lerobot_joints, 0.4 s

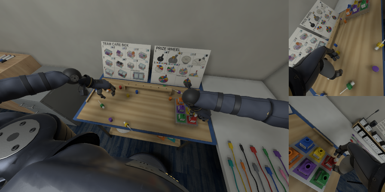R joints 85 26 -107 109 64 -107 155, 469 -150 105, 1 0 -100, 35 -94 0, 31, tips 12 24 124, 24 70 125, 6 69 125, -10 42 59, -22 40 54. L joints 81 102 -101 122 96 -38 -23, 377 389 137, 0 0 -100, -81 59 0, 39, tips 14 -20 124, 24 -74 125, 6 -74 125, -10 -41 66, -21 -39 59. Torso joints 721. Base. Head 23 53. Camera 119 29 625, 56 24 -79, 39 -92 0
{"right_j1.pos": 85.3, "right_j2.pos": 25.8, "right_j3.pos": -106.8, "right_j4.pos": 109.0, "right_j5.pos": 63.8, "right_j6.pos": -107.4, "right_j7.pos": 154.9, "right_grip.pos": 32, "right_thumb_x.pos": 12.5, "right_thumb_y.pos": 23.9, "right_thumb_z.pos": 124.0, "right_index_x.pos": 24.3, "right_index_y.pos": 70.3, "right_index_z.pos": 125.4, "right_middle_x.pos": 6.2, "right_middle_y.pos": 68.8, "right_middle_z.pos": 124.6, "right_ring_x.pos": -9.9, "right_ring_y.pos": 41.6, "right_ring_z.pos": 59.3, "right_little_x.pos": -22.0, "right_little_y.pos": 40.4, "right_little_z.pos": 53.8, "left_j1.pos": 81.3, "left_j2.pos": 102.3, "left_j3.pos": -100.6, "left_j4.pos": 122.5, "left_j5.pos": 95.5, "left_j6.pos": -37.8, "left_j7.pos": -23.2, "left_grip.pos": 41, "left_thumb_x.pos": 14.4, "left_thumb_y.pos": -20.2, "left_thumb_z.pos": 124.0, "left_index_x.pos": 23.8, "left_index_y.pos": -74.0, "left_index_z.pos": 125.1, "left_middle_x.pos": 6.4, "left_middle_y.pos": -74.2, "left_middle_z.pos": 125.3, "left_ring_x.pos": -10.1, "left_ring_y.pos": -40.6, "left_ring_z.pos": 65.7, "left_little_x.pos": -21.0, "left_little_y.pos": -39.2, "left_little_z.pos": 59.3, "t1.pos": 721.1, "forward.pos": 0.0, "left.pos": 0.0, "turn_left.pos": 0.0, "pan.pos": 22.9, "tilt.pos": 52.6}

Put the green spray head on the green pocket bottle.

{"right_j1.pos": 91.3, "right_j2.pos": 32.4, "right_j3.pos": -107.2, "right_j4.pos": 119.0, "right_j5.pos": 60.5, "right_j6.pos": -104.8, "right_j7.pos": 142.5, "right_grip.pos": 33, "right_thumb_x.pos": 14.1, "right_thumb_y.pos": 23.1, "right_thumb_z.pos": 124.4, "right_index_x.pos": 24.1, "right_index_y.pos": 70.7, "right_index_z.pos": 125.4, "right_middle_x.pos": 6.2, "right_middle_y.pos": 70.1, "right_middle_z.pos": 125.4, "right_ring_x.pos": -9.9, "right_ring_y.pos": 40.3, "right_ring_z.pos": 65.6, "right_little_x.pos": -21.8, "right_little_y.pos": 40.1, "right_little_z.pos": 57.7, "left_j1.pos": 77.2, "left_j2.pos": 108.9, "left_j3.pos": -106.2, "left_j4.pos": 118.1, "left_j5.pos": 96.5, "left_j6.pos": -28.2, "left_j7.pos": -25.9, "left_grip.pos": 41, "left_thumb_x.pos": 14.5, "left_thumb_y.pos": -19.9, "left_thumb_z.pos": 124.0, "left_index_x.pos": 23.7, "left_index_y.pos": -74.1, "left_index_z.pos": 125.0, "left_middle_x.pos": 6.3, "left_middle_y.pos": -73.8, "left_middle_z.pos": 124.6, "left_ring_x.pos": -10.1, "left_ring_y.pos": -40.6, "left_ring_z.pos": 65.2, "left_little_x.pos": -21.1, "left_little_y.pos": -39.3, "left_little_z.pos": 58.9, "t1.pos": 720.3, "forward.pos": 0.0, "left.pos": 0.0, "turn_left.pos": 0.0, "pan.pos": 22.9, "tilt.pos": 52.6}
